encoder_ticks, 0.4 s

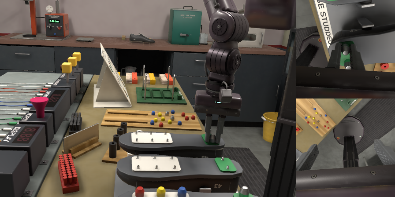R joints 148 11 -101 98 -84 55 174, 377 23 589, 0 0 -100, 0 -100 0, 110. L joints -47 117 -78 106 37 5 -143, 17 590 153, 0 0 -100, 90 44 0, 16. Torso joints 938. Base. Camera -239 1269 487, 54 -78 -32, -81 -58 5
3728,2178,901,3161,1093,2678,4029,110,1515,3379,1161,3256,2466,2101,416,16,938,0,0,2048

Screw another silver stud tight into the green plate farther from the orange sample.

3728,2178,901,3161,1093,2679,4029,110,1485,3381,1177,3253,2479,2096,249,27,938,0,0,2048
